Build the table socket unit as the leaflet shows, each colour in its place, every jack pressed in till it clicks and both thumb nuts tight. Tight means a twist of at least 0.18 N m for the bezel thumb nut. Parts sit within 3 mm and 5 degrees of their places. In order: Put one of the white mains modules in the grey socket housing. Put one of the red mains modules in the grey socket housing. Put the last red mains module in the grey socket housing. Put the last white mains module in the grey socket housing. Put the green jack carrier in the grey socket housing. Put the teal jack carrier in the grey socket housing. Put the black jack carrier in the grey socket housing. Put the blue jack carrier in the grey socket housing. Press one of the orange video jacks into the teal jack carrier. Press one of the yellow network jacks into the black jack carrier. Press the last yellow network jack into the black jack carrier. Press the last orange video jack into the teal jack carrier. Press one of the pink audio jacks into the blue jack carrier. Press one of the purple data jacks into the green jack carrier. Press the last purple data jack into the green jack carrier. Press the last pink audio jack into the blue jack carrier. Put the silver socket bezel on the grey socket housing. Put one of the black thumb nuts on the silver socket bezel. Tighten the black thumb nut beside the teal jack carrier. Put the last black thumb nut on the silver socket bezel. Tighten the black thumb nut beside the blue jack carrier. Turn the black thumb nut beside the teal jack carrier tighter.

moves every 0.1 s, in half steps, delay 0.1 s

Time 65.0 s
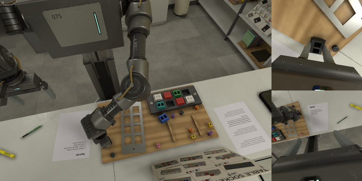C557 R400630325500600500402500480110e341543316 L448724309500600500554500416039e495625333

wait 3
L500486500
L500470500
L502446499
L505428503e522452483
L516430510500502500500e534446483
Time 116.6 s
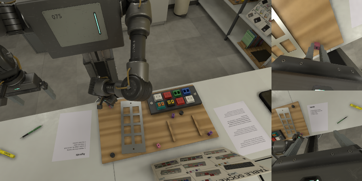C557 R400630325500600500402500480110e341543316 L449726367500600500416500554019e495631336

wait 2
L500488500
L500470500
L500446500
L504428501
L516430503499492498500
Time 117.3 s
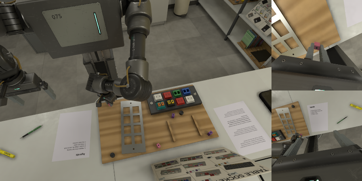C557 R400630325500600500402500480110e341543316 L450715367499600500416499554019e495624333

L536444507499480498500
L567468512500462500500e544466488
L593488516500448500500e577478492
L612498521500440500500e604494504
L621500522502434499500e626502520
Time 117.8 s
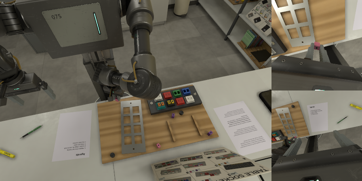C557 R399630325500600500402500480110e341543316 L468707371500600500402500519019e509617331

L625500523500432500500e643500532
L625500523500432500500
L625500523500432500500
L622500522500432500500e679490606
L623500523500432500500
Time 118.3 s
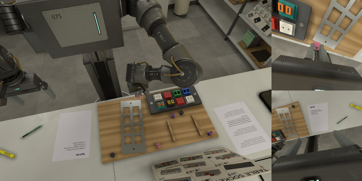C557 R399630324500600500402500480110e341543316 L498707376500600500407500464019e543616341

L625500523500432500500
L623500523500432500500e648468686
L623500523500432500500e617464693
L626500525499432498500
L623498523499432498500
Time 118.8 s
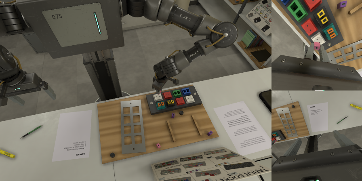C557 R400629325500600500402500480110e341543316 L534708382500600500452500412019e587606394

L622498522500432500500
L622502522500432500500
L614510520500438500500
L600518518499444498500
L574522514499458498500
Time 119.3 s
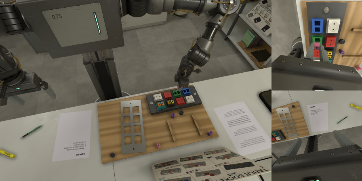C557 R400629325500600500402500480110e341543316 L562709387500600500503500400019e592598420

L547520508500474500500
L520512502500490500500
hold
L500500500499500498500
hold
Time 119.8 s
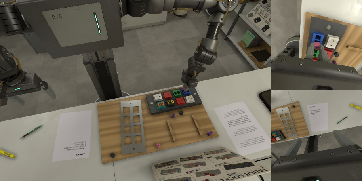C557 R400630325500600500402500480110e341543316 L571712389500600500520500402019e592597425

hold
L500504500
L502508499
L502510499
L500514500
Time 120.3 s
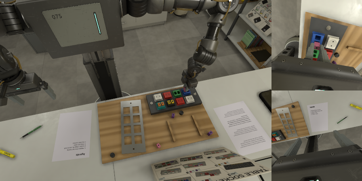C557 R400630325500600500402500480110e341543316 L571714389500600500520500402019e592597424

L499520503
L501524502
L500522500
L500520500
L500516500
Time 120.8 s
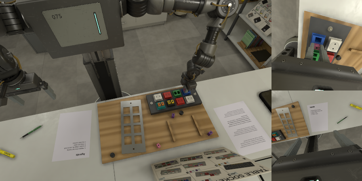C557 R400629325500600500402500480110e341543316 L571719389500600500520500402019e592600421

L500512500
hold
L500510500
L500500500501500502500
L500490500
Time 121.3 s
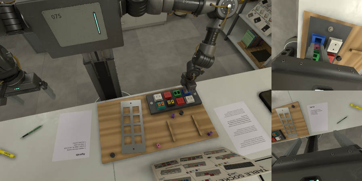C557 R399630325500600500402500480110e341543316 L571720389500600500520500402019e592600421

L498488501
L498492501
hold
hold
hold
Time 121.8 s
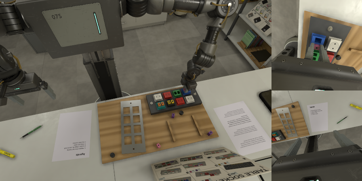C557 R399629325500600500402500480110e341543316 L571718389500600500520500402019e592600422

L500506500
L500512500500500500515
L498510501500500500509
hold
hold
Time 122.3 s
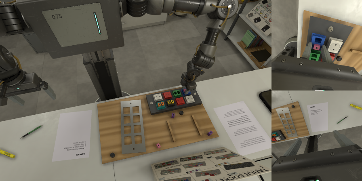C557 R400629325500600500402500480110e341543316 L571720389500600500520500402028e592601421

L501498502
L500488500
L501474497500500500506
L505460484500508500500
L514456464500518500500
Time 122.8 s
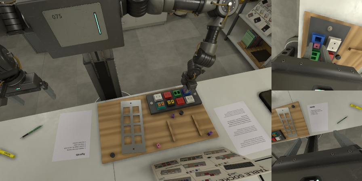C557 R400629325500600500402500480110e341543316 L571716388500600500519500402033e592599422

L523470434500532500500
L533486407500544500500
L540498388500554500500
L546500380500560500500e490508402
L545500378499560498500
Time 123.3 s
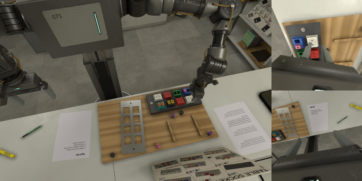C557 R400629325500600500402500480110e341543316 L580711364499600500476500403034e591599407

L545498378499560498500
L544498381500560500500
L543498379500560500500
L542502388499556498500
L536508398499552498500
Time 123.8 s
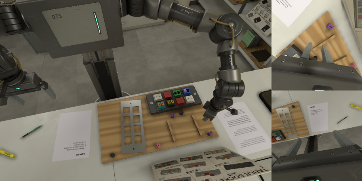C557 R400629325500600500402500480110e341543316 L591711335499600501433500426034e585602385

L528522424499540498500
L519538450499526498500
L510542480499512498500
L504536494
L503522501
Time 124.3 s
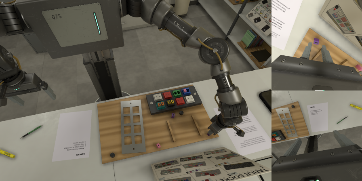C557 R400630324500600500402500480110e341543316 L596718320499600501416500446034e571611364

hold
hold
hold
L498510501
L499522503
